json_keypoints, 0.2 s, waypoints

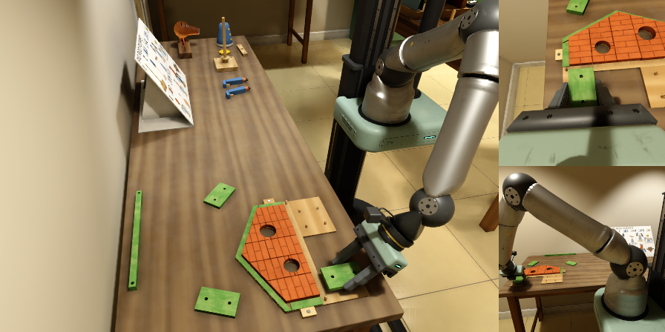R 541 -351 37, 0 -66 -75, -100 0 0, 51. Base. Camera 926 -638 690, -76 16 -63, 21 98 0
{"arm": {"points": [541.3, -271.7, 127.9, 576.7, -350.6, 37.5, 505.9, -350.5, 37.4]}, "base": [0.0, 0.0, 0.000]}

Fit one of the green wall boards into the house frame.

{"arm": {"points": [541.1, -271.7, 122.1, 571.6, -350.6, 31.7, 510.8, -350.6, 31.7]}, "base": [-0.6, 0.0, 0.000]}
